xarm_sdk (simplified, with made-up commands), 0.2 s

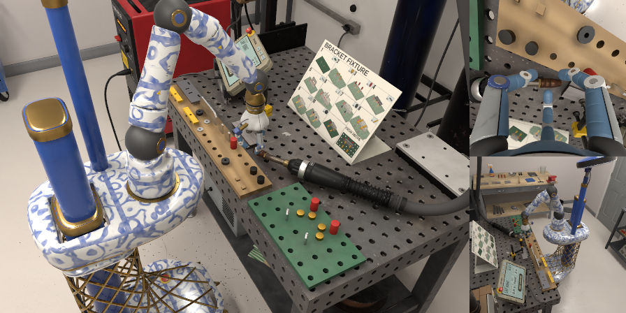R 427 24 97, 0 0 -100, 12 99 0, 39, tips 0 -27 146, 24 14 146, -24 14 146. Base. Camera -161 -922 1031, 36 66 -66, 88 -47 0
arm.set_servo_cartesian([426.6, 23.8, 96.8, -179.8, 0.1, 173.1])
arm.set_gripper_position(236)
arm.move_thumb(0.0, -27.4, 146.1)
arm.move_index(23.9, 14.2, 146.2)
arm.move_middle(-24.1, 14.0, 146.4)
base.move(0.0, 0.0, 0.0)

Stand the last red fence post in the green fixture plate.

arm.set_servo_cartesian([414.1, 86.2, 97.5, -180.0, -0.4, 176.6])
arm.move_thumb(0.0, -27.5, 146.1)
arm.move_index(24.0, 14.2, 146.2)
arm.move_middle(-24.2, 14.1, 146.3)
